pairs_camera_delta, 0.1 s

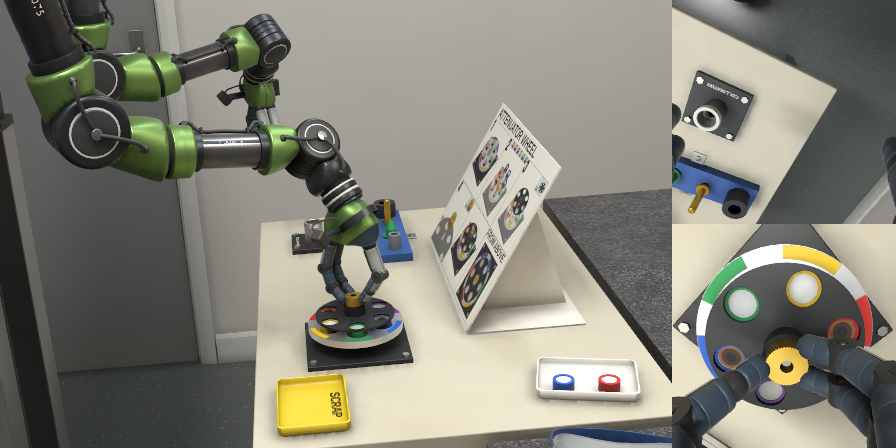R 29 108 1618, 5 94 34, -82 -16 55, 17, tips 0 -17 144, 12 17 146, -12 17 146. L -144 -152 2077, 7 94 34, -40 -29 87, 126, tips 0 75 145, 12 -74 147, -12 -74 147. Base. Camera 743, -7 -94 -34

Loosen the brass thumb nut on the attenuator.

R: position x=+0 y=-2 z=+0 rotation rx=-2.2 ry=-30.4 rz=-12.7 grip=-15 thumb thumb_x=+0 thumb_y=+23 thumb_z=-11 index index_x=+0 index_y=-18 index_z=-7 middle middle_x=+0 middle_y=-17 middle_z=-7 | L: position x=+0 y=+0 z=+0 rotation rx=+0.0 ry=+0.0 rz=-0.1 | base forward=+0 left=+0 turn_left=+0.0
